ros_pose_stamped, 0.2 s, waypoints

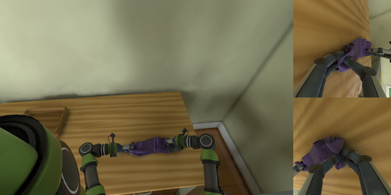R 476 18 774, 4 41 -91, 5 -91 -41, 0, tips 0 -9 146, 12 5 147, -12 5 146. L 386 238 768, 54 -57 -62, 12 -68 73, 0, tips 0 10 145, 12 -3 147, -12 -3 146. Base. Head 21 47. Camera 107 29 1566, 64 24 -73, 36 -93 0
right_pose: {position: {x: 0.4761, y: 0.0177, z: 0.7743}, orientation: {x: -0.977, y: -0.019, z: -0.024, w: 0.211}}
right_gripper: {position: 0.0000}
right_thumb: {thumb_x: 0.0000, thumb_y: -0.0093, thumb_z: 0.1456}
right_index: {index_x: 0.0115, index_y: 0.0046, index_z: 0.1466}
right_middle: {middle_x: -0.0115, middle_y: 0.0046, middle_z: 0.1463}
left_pose: {position: {x: 0.3856, y: 0.2379, z: 0.7676}, orientation: {x: 0.884, y: 0.167, z: 0.238, w: 0.367}}
left_gripper: {position: 0.0000}
left_thumb: {thumb_x: 0.0000, thumb_y: 0.0097, thumb_z: 0.1450}
left_index: {index_x: 0.0115, index_y: -0.0027, index_z: 0.1470}
left_middle: {middle_x: -0.0115, middle_y: -0.0026, middle_z: 0.1458}
base: {forward: 0.0000, left: 0.0000, turn_left: 0.000}
head: {pan: 0.364, tilt: 0.819}

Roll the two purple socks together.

right_pose: {position: {x: 0.4713, y: 0.0404, z: 0.7962}, orientation: {x: -0.988, y: -0.070, z: -0.051, w: 0.126}}
right_gripper: {position: 0.0006}
right_thumb: {thumb_x: 0.0000, thumb_y: 0.0178, thumb_z: 0.1299}
right_index: {index_x: 0.0115, index_y: -0.0163, index_z: 0.1357}
right_middle: {middle_x: -0.0115, middle_y: -0.0150, middle_z: 0.1358}
left_pose: {position: {x: 0.3853, y: 0.2380, z: 0.7676}, orientation: {x: 0.884, y: 0.167, z: 0.238, w: 0.368}}
left_thumb: {thumb_x: 0.0000, thumb_y: -0.0162, thumb_z: 0.1300}
left_index: {index_x: 0.0115, index_y: 0.0183, index_z: 0.1350}
left_middle: {middle_x: -0.0115, middle_y: 0.0154, middle_z: 0.1358}
base: {forward: 0.0000, left: -0.0001, turn_left: 0.000}
head: {pan: 0.364, tilt: 0.821}
